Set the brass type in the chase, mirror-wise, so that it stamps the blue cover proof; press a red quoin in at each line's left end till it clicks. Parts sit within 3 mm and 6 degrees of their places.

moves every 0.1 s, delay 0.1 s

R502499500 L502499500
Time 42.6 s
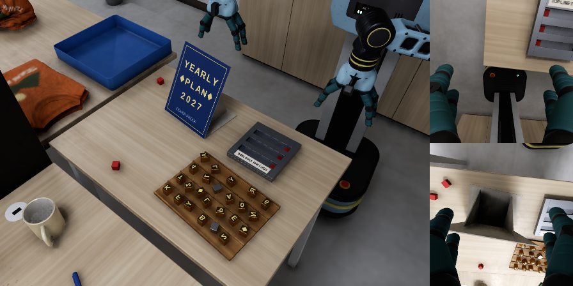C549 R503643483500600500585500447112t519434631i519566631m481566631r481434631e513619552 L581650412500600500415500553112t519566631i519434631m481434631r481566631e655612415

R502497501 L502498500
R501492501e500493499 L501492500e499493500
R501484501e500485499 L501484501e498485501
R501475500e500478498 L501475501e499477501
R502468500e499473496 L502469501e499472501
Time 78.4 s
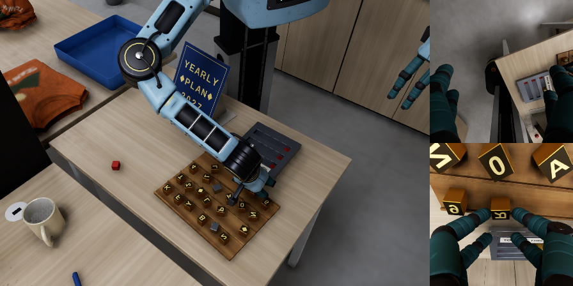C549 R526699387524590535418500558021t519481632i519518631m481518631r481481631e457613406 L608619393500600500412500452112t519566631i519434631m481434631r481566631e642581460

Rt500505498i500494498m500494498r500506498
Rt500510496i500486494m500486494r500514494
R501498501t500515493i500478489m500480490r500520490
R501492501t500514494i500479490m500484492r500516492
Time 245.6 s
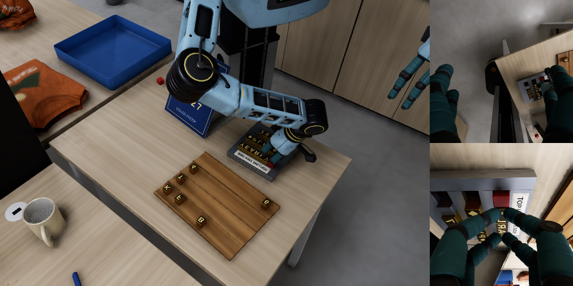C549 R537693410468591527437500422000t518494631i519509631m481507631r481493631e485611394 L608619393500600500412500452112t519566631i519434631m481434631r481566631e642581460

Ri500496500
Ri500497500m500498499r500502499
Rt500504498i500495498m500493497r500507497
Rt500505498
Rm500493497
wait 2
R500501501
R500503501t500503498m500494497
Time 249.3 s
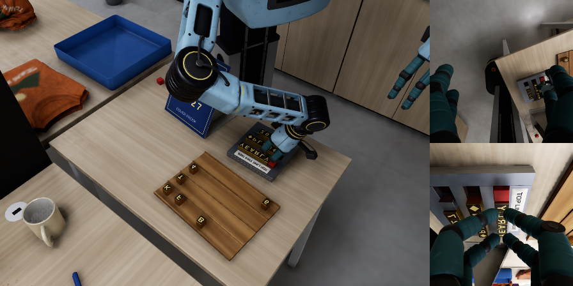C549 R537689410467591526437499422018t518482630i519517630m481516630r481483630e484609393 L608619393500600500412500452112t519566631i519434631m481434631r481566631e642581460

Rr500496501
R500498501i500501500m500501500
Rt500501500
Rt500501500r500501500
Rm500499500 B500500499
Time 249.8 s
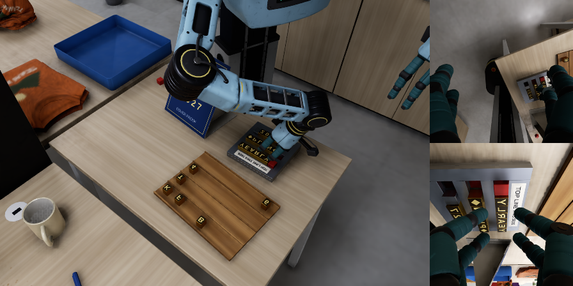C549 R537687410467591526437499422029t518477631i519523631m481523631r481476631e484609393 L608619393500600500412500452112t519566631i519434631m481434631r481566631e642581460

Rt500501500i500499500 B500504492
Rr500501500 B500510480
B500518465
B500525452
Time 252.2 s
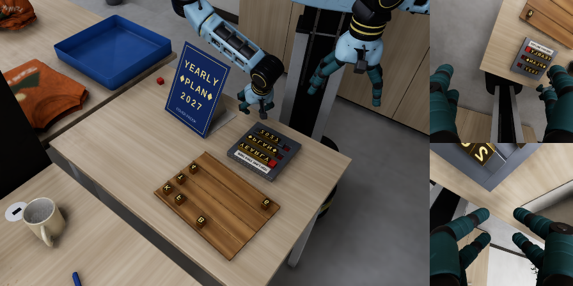C549 R529687459497591542400499495028t518478631i519522631m481522631r481478631e481609487 L563619395500600500406500534112t519566631i519434631m481434631r481566631e635581414

B484531433
B486527441
B488522452
B491516464
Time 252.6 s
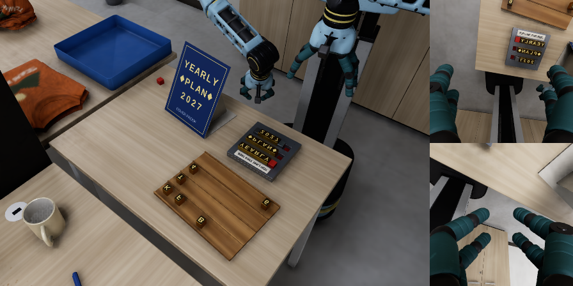C549 R533687473505591542401499513028t518478631i519522631m481522631r481478631e490609510 L555619404500600500413500550112t519566631i519434631m481434631r481566631e629581410

B495509479
hold
hold
hold
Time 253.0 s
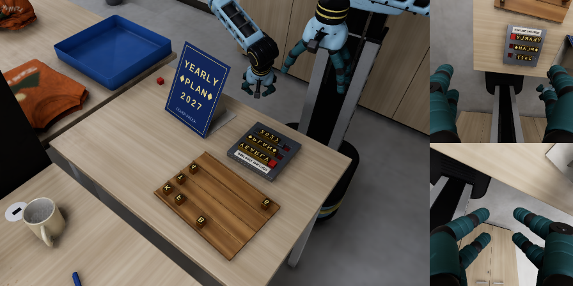C549 R533687476506591542401499516028t518478631i519522631m481522631r481478631e493609514 L553619406500600500415500553112t519566631i519434631m481434631r481566631e628581410

hold
hold
hold
hold
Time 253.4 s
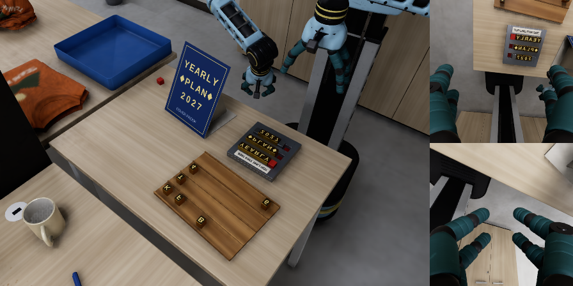C549 R533687476506591542401499516028t518478631i519522631m481522631r481478631e493609514 L554619406500600500415500553112t519566631i519434631m481434631r481566631e628581410

hold
R500500510500503500500
R499500522500507500500
R496502543500514500500
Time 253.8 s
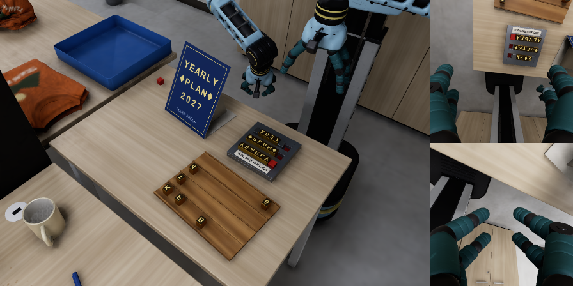C549 R533687479507591541402499519028t518478631i519522631m481522631r481478631e492608516 L553619406500600500415500553112t519566631i519434631m481434631r481566631e628581410

R492503560500521500500
R486504569500526500500
R482504570500528500500
R477504564501529500500
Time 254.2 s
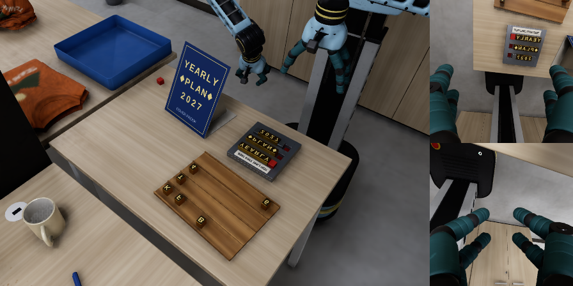C549 R529688499518591537410500543028t518478631i519522631m481522631r481478631e488604539 L553619406500600500415500553112t519566631i519434631m481434631r481566631e628581410

R473504557501530500500
R468504548501530500500
R462503540501530500500
R457502532500529500500
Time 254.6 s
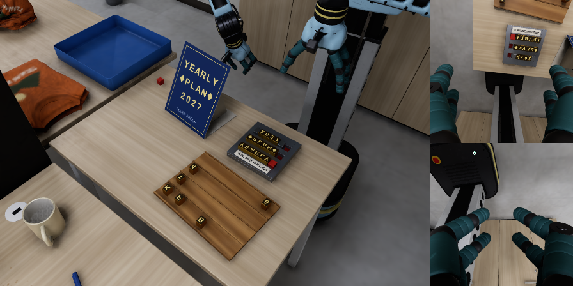C549 R519690516530591530430500571028t518478631i519522631m481522631r481478631e490595560 L553619406500600500415500553112t519566631i519434631m481434631r481566631e628581410

R452501525500529500500
R447500516500529500500
R443500509500530500500
R437499500500530501500
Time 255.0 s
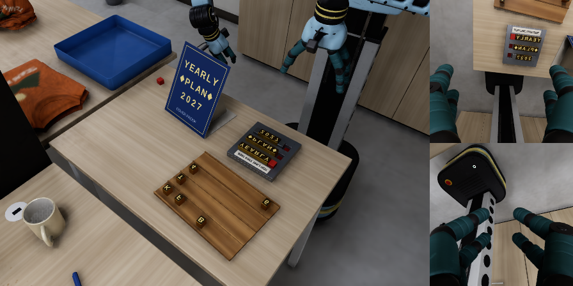C549 R503690522539590518457500590028t518478631i519522631m481522631r481478631e493590568 L553619406500600500415500553112t519566631i519434631m481434631r481566631e628581410

R433499493500530501500
R429501485500529501500
R430503479500527501500
R441507479500522501500
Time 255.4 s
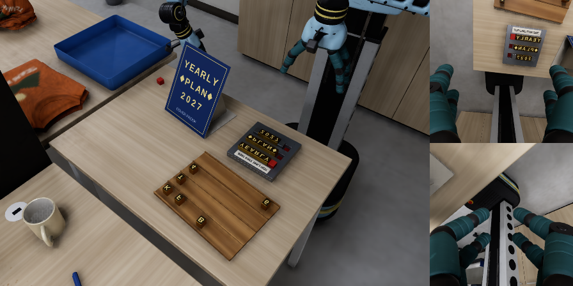C549 R480691518543590505489500599028t518478631i519522631m481522631r481478631e491593564 L553619406500600500415500553112t519566631i519434631m481434631r481566631e628581410

R457510482500515501500
R477508489500509501500
R491505495
hold
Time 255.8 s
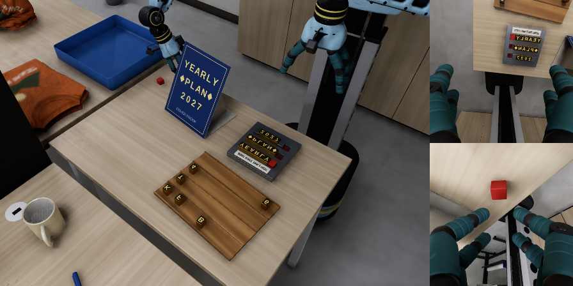C549 R468693513543590499503500600028t518478631i519522631m481522631r481478631e489597557 L553619406500600500415500553112t519566631i519434631m481434631r481566631e628581409

R501500500
hold
hold
R501512499500497501500e497505488
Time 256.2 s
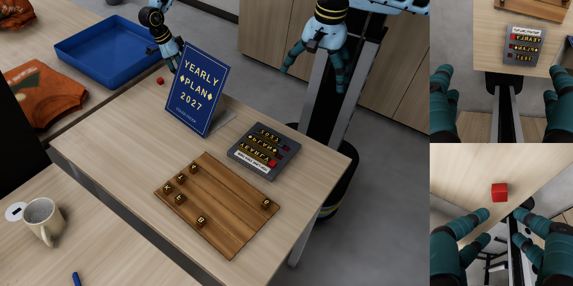C549 R468694513542591499504500600028t518478631i519522631m481522631r481478631e489597556 L553619406500600500415500553112t519566631i519434631m481434631r481566631e628581410

R501523499500495501500
R500525499
R500520500500497500500t500505500i500496500m500496500r500505500
R501511501
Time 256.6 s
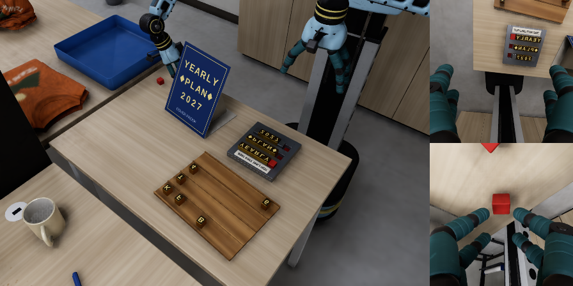C549 R468701513542591500499500600026t518479631i519522631m481522631r481478631e488601551 L553619406500600500415500553112t519566631i519434631m481434631r481566631e628581410

Rt500505500i500496500m500496500r500505500
Rt500505500i500496500m500496500r500505500
Rt501500500i500501500m500496500r500504500
Rt500499500m500496500
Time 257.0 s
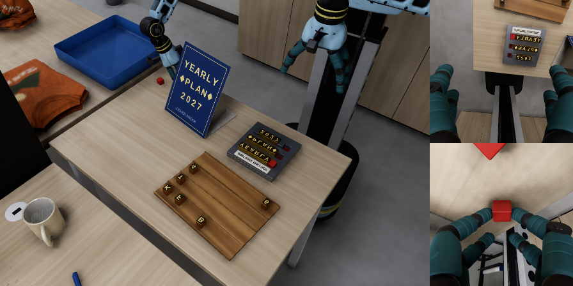C549 R468702513542591501499500600019t519483631i519519631m481517631r481484631e488601550 L553619406500600500415500553112t519566631i519434631m481434631r481566631e628581410

Rt500505498i500492497m500494498r500507497
Rt500512496i500483494m500487495r500515494
R501498500t500517493i500476490m500481490r500521489
R501491500t500515494m500484492r500516492
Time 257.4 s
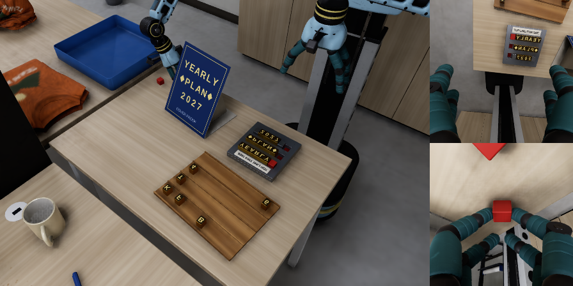C549 R468702513542591501499500600016t519485631i519518630m481507628r481495627e488601550 L553619406500600500415500553112t519566631i519434631m481434631r481566631e628581410

R503483500m500489494
R511474501500501501500i500478492m500490496r500509496
R524470501499502500500t500513495i500479492m500491496
R546473502499504500500
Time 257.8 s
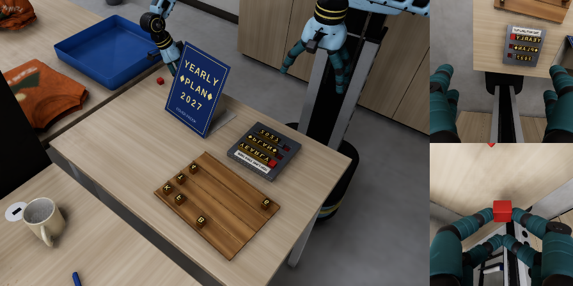C549 R471696513542591500500500600016t519485630i519518631m481507627r481495627e489597556 L553619406500600500415500553112t519566631i519434631m481434631r481566631e628581410

R566479502498506500500i500480492r500508496
R580486500498508499500t500512495m500492496r500507496
R584492497498509499500t500511496i500481493m500493497r500507497
R583496493498509499500i500482493m500494497r500506497
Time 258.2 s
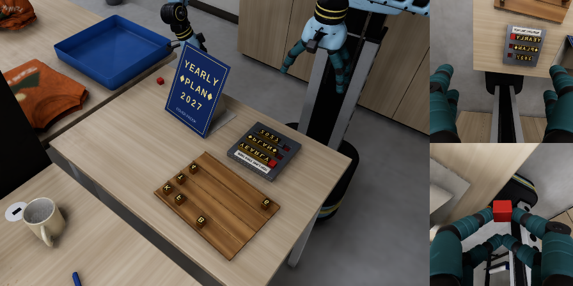C549 R493691513540591495507502600016t519485630i519518631m481507627r481495627e493590569 L553619406500600500415500553112t519566631i519434631m481434631r481566631e628581410

R580498489498509499500
R576499485497509499500
R572499481497509499500
R567499478497509499500t500510496
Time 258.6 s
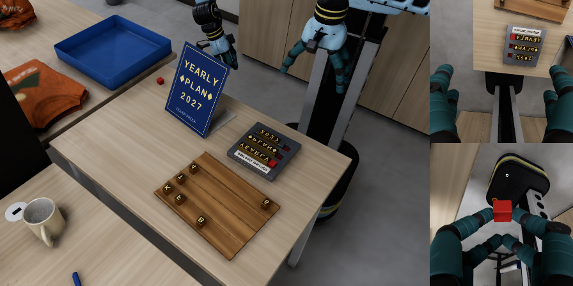C549 R517691509539591489517504598016t519485630i519518631m481507628r481495627e495589571 L553619406500600500415500553112t519566631i519434631m481434631r481566631e628581410

R562498474497509499500i500483493r500505497
R557498470497510499500m500494498
R553499466498509499500
R547499462498509500500e489527464
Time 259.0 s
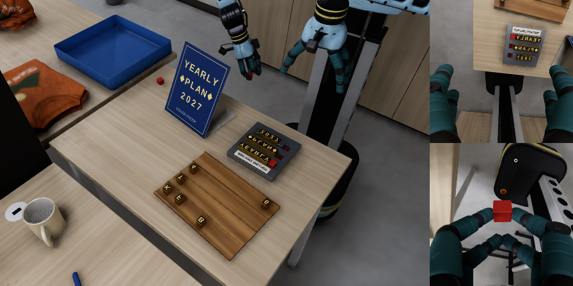C549 R536691499538591483527506596016t519485630i519518631m481507628r481495627e492594565 L553619406500600500415500553112t519566631i519434631m481434631r481566631e628581410

R543499459498509500500t500511496i500482493m500494497r500506497e489527459
R537499455497510501500
R533499451497510501500
R528498446497510501500
